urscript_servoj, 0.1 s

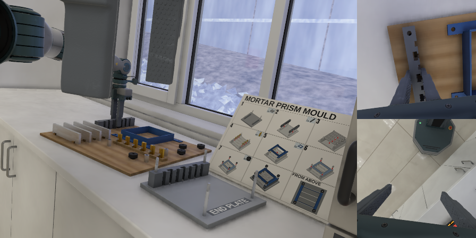R joints 116 38 -85 111 -63 101 -103, 496 -164 347, 0 0 -100, 0 100 0, 128. L joints 92 117 -104 54 -83 79 2, 30 950 32, 0 1 -100, 91 -42 0, 25. Torso joints 740. Base. Camera 575 -384 361, -19 96 -19, 97 21 13
servoj([2.0252, 0.6630, -1.4846, 1.9369, -1.0965, 1.7712, -1.8028]) # right
rq_move(0) # right
servoj([1.5982, 2.0356, -1.8223, 0.9467, -1.4483, 1.3729, 0.0371]) # left
rq_move(206) # left
set_torso([0.740])
set_base([0.000, 0.000, 0.0000])

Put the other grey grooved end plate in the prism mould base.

servoj([1.5898, 2.0391, -1.8071, 0.9541, -1.4502, 1.3767, 0.0406]) # left
rq_move(255) # left
set_base([0.000, 0.000, -0.0001])
